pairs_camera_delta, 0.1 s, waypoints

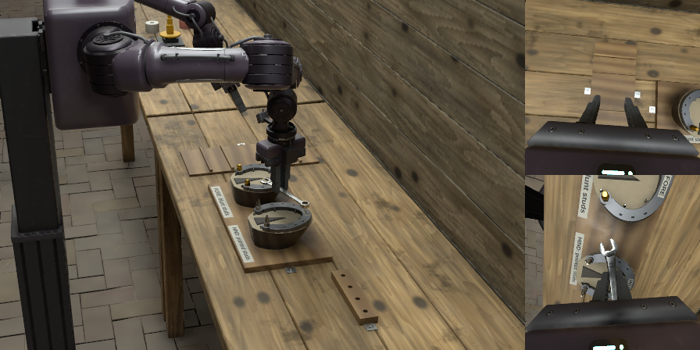R 42 25 1917, -1 89 46, 82 -25 51, 13. L -64 -199 2287, 40 77 50, 25 44 -86, 44. Camera 1029, 2 -89 -45

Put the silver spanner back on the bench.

R: position x=+14 y=+36 z=-71 rotation rx=-0.6 ry=+4.1 rz=+2.2 grip=-13 | L: position x=+0 y=+0 z=+0 rotation rx=+0.1 ry=+0.5 rz=+0.8
